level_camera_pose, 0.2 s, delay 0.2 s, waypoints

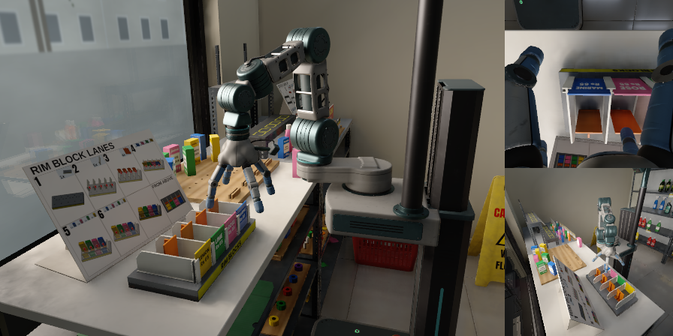R -45 399 984, 0 100 1, -91 1 -42, 158, tips 0 -90 159, 115 0 146, 0 88 159, -111 0 148. Base. Camera 1395, -1 31 95, 100 4 0
R489600496500600501409501458158t500500500i500500500m500500500r500500500 B500500500

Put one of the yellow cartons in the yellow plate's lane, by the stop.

R489599496500600500409500459155t500505499i509500493m500497499r487500490 B500500499
